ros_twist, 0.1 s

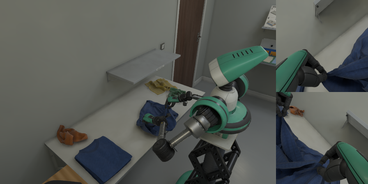R 458 -133 152, 35 15 -92, 84 39 38, 0, tips 14 39 123, 17 53 125, 7 45 63, -10 43 56, -22 41 51. L 495 120 143, 45 -6 -89, -88 11 -45, 0, tips 14 -42 125, 17 -51 126, 7 -45 63, -10 -43 56, -22 -42 51. Base. Camera -213 1077 1170, 54 -66 -53, -78 -62 -2

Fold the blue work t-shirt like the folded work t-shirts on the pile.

right_twist: {linear: {x: -0.015, y: 0.055, z: 0.055}, angular: {x: -0.05, y: 0.15, z: -0.02}}
right_gripper: {position: 0.000}
right_thumb: {thumb_x: 0.000, thumb_y: 0.000, thumb_z: 0.000}
right_index: {index_x: 0.000, index_y: 0.000, index_z: 0.000}
right_middle: {middle_x: 0.000, middle_y: 0.000, middle_z: 0.000}
right_ring: {ring_x: 0.000, ring_y: 0.000, ring_z: 0.000}
right_little: {little_x: 0.000, little_y: 0.000, little_z: 0.000}
left_twist: {linear: {x: 0.048, y: 0.057, z: 0.048}, angular: {x: -0.02, y: 0.05, z: -0.04}}
left_gripper: {position: 0.000}
left_thumb: {thumb_x: 0.000, thumb_y: 0.000, thumb_z: 0.000}
left_index: {index_x: 0.000, index_y: 0.000, index_z: 0.000}
left_middle: {middle_x: 0.000, middle_y: 0.000, middle_z: 0.000}
left_ring: {ring_x: 0.000, ring_y: 0.000, ring_z: 0.000}
left_little: {little_x: 0.000, little_y: 0.000, little_z: 0.000}
cmd_vel: {linear: {x: 0.000, y: 0.000}, angular: {z: 0.00}}
